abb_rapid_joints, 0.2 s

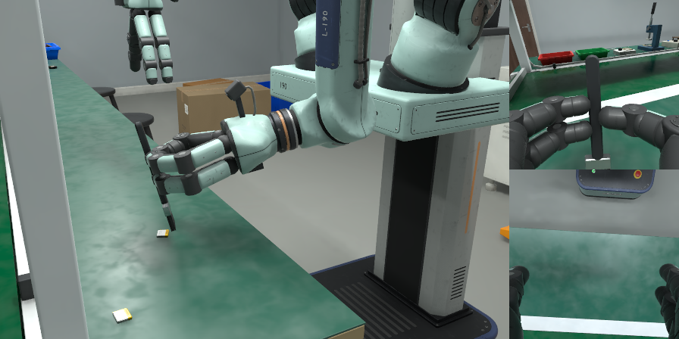R joints -19 32 -2 104 -40 62 -74, 554 -108 203, 0 0 -100, 0 100 0, 152, tips 0 -92 177, 15 90 178, -15 90 178. L joints 8 50 -21 130 -6 -96 114, 658 263 118, 94 -28 -22, -28 -96 1, 7, tips 0 17 158, 15 -13 159, -15 -14 159. Torso joints 492. Camera 821 896 341, -43 -84 -34, -89 46 -1
T_ROB_R: MoveAbsJ [-19.0,31.9,-1.6,104.1,-39.8,61.7,-73.6], vmax, fine, tool0;
T_ROB_R: g_MoveTo 152.3;
T_ROB_R: Set_thumb [0.0,-91.8,176.7];
T_ROB_R: Set_index [15.2,90.2,178.2];
T_ROB_R: Set_middle [-15.2,90.2,178.2];
T_ROB_L: MoveAbsJ [7.6,50.4,-20.7,130.1,-6.4,-96.4,113.7], vmax, fine, tool0;
T_ROB_L: g_MoveTo 7.5;
T_ROB_L: Set_thumb [0.0,16.6,157.6];
T_ROB_L: Set_index [15.2,-13.2,159.4];
T_ROB_L: Set_middle [-15.2,-13.5,159.0];
Set_torso [491.8];

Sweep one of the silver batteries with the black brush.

T_ROB_R: MoveAbsJ [-19.1,31.8,-1.6,104.0,-39.8,61.9,-73.6], vmax, fine, tool0;
T_ROB_L: MoveAbsJ [7.9,51.4,-17.1,130.4,6.9,-99.3,112.0], vmax, fine, tool0;
T_ROB_L: g_MoveTo 0.0;
T_ROB_L: Set_thumb [0.0,3.1,149.6];
T_ROB_L: Set_index [15.2,-1.3,152.4];
T_ROB_L: Set_middle [-15.2,-3.1,153.9];
Set_torso [490.9];
